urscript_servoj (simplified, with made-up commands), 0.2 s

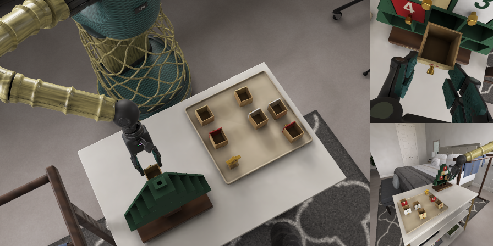R joints 141 54 33 118 -97 -56 70, 732 -357 181, 43 -9 -90, -19 -98 1, 53. Torso joints 536. Base. Camera 1207 -471 1491, -36 21 -91, 62 78 -6
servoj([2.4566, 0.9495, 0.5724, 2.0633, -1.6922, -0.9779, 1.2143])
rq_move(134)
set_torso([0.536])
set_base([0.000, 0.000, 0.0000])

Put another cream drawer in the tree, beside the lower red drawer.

servoj([2.4489, 0.9420, 0.5736, 2.0499, -1.6918, -0.9690, 1.2114])
rq_move(145)
set_base([0.000, 0.000, 0.0003])
